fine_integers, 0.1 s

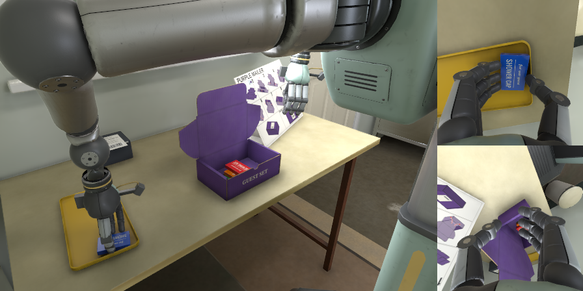R 385 -120 204, 0 18 -98, -86 51 9, 30, tips 0 -25 145, 23 23 147, 0 23 146, -23 23 147. L 392 516 28, -1 0 -100, -92 38 1, 42, tips 0 36 144, 23 -24 146, 0 -24 146, -23 -23 146. Base. Camera -186 631 544, 70 -55 -46, -62 -78 -2
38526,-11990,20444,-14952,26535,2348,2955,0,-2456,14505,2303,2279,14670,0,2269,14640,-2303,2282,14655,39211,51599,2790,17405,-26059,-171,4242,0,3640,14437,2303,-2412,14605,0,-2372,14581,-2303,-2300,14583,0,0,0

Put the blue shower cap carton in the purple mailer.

38535,-11947,20442,-14954,26537,2342,2970,0,-2442,14499,2303,2265,14663,0,2279,14634,-2303,2252,14647,39293,51501,2646,17436,-26133,-104,2661,0,3127,14452,2303,-2258,14570,0,-2308,14548,-2303,-2234,14567,-2,-4,-1
